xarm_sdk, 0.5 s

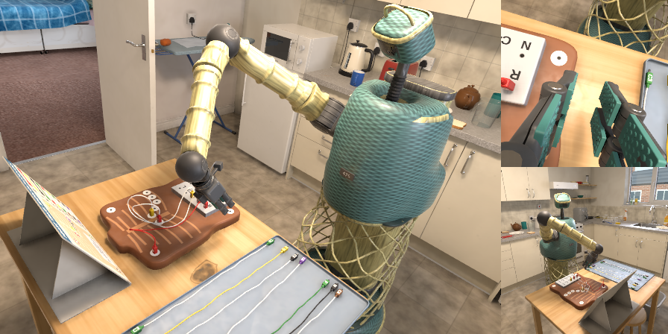R 633 -164 141, -59 -4 -81, -6 100 -1, 27. Base. Camera 1241 535 846, -61 -60 -51, -75 65 12
arm.set_servo_cartesian([633.4, -163.6, 140.5, -179.6, -36.0, -176.8])
arm.set_gripper_position(204)
base.move(0.0, 0.0, 0.0)

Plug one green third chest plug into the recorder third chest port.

arm.set_servo_cartesian([570.5, -72.4, 119.0, -179.9, -57.8, -177.9])
arm.set_gripper_position(234)
